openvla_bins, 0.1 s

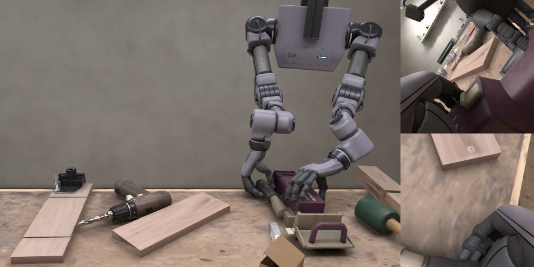R 203 182 1123, 53 84 11, -84 49 26, 29, tips 1 20 123, 22 60 124, 5 68 126, -13 74 122, -34 77 109. L 300 191 1008, -27 96 -8, 94 28 20, 74, tips 14 -7 124, 25 -97 125, 5 -95 125, -15 -99 122, -37 -91 108. Base. Camera 511, 6 -96 -28

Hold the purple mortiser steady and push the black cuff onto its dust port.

128 128 128 128 128 128 37 128 128 128 128 128 128 128 128 128 128 128 128 128 128 128 128 128 128 128 128 128 158 128 128 128 128 128 128 128 128 128 128 128 128 128 128 128 128 128 128
